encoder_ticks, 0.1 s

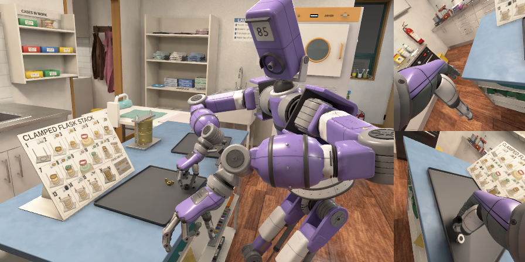R joints 100 33 -103 127 30 -80 91, 417 -18 32, 0 0 -100, 98 22 0, 7, tips 15 32 124, 16 64 125, 6 44 71, -10 40 63. L joints 136 88 -123 118 56 -54 54, 464 394 104, 0 0 -100, -98 -21 0, 96, tips 15 9 124, 24 -102 125, 6 -102 125, -10 -40 66. Torso joints 449. Base. Camera 557 950 536, -17 -95 -28, -99 16 4
3187,2425,875,3496,2394,1142,3085,7,15,32,124,16,64,125,6,44,71,-10,40,63,3592,3046,649,3386,2681,1428,2668,96,15,9,124,24,-102,125,6,-102,125,-10,-40,66,449,0,0,2048

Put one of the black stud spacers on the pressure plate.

3228,2476,905,3528,2452,1138,3061,0,16,42,121,17,54,122,6,44,69,-10,40,61,3592,3045,649,3387,2680,1427,2669,96,15,10,124,24,-103,125,6,-103,125,-10,-40,65,449,0,0,2048
